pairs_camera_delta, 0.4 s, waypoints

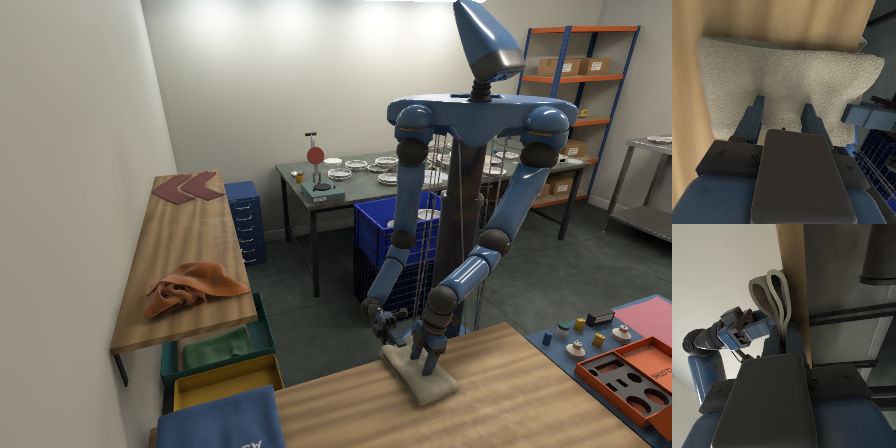R 207 389 1173, 34 35 -87, 4 92 38, 11. L 251 411 1086, -18 91 36, -35 -40 85, 55. Base. Camera 1676, -2 -90 -44

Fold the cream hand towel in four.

R: position x=+0 y=+0 z=-1 rotation rx=+0.4 ry=-0.1 rz=+0.0 grip=-6 | L: position x=+0 y=+1 z=+0 rotation rx=+0.1 ry=-0.1 rz=-0.1 grip=+1 | base forward=+0 left=+0 turn_left=+0.0
